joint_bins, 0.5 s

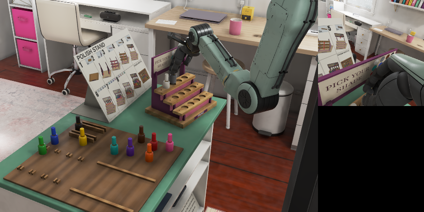R joints 67 6 105 -8 -68 43, 318 -531 187, 36 -12 -93, -21 -98 5, 6, tips 20 43 148, 31 67 150, 8 69 150, -13 51 67. Torso joints 706. Base. Camera 480 900 803, -6 -87 -48, -100 6 2

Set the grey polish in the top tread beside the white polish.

129 126 123 129 136 129 0 128 128 128 128 128 128 128 128 128 128 128 128 128 128 128 128
